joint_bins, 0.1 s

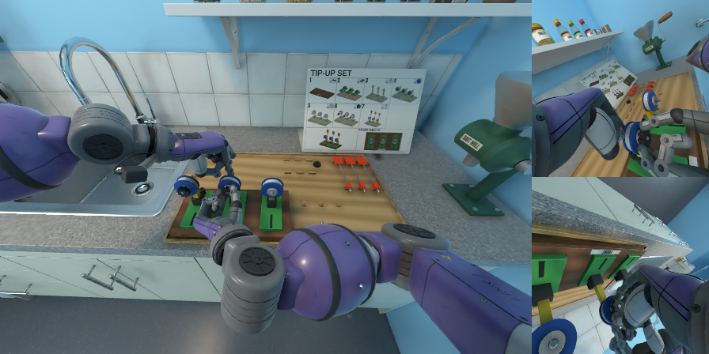R joints 75 15 -86 134 -12 -87 -53, 419 98 123, 100 1 3, 1 81 -59, 18, tips 14 29 124, 24 63 125, 7 62 124, -10 40 63. L joints 116 68 -94 126 85 -31 11, 463 101 144, 15 -31 -94, -61 72 -33, 0, tips 21 -44 80, 17 -50 125, 6 -44 74, -10 -40 66. Torso joints 446. Base. Head 2 44. Camera 161 3 424, 72 3 -69, 4 -100 0

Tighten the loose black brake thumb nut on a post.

109 136 134 124 95 159 166 9 129 129 128 128 128 128 128 128 128 128 128 128 128 128 128 128 128 128 128 0 128 128 128 128 128 128 128 128 128 128 128 128 128 128 128 128 128 128
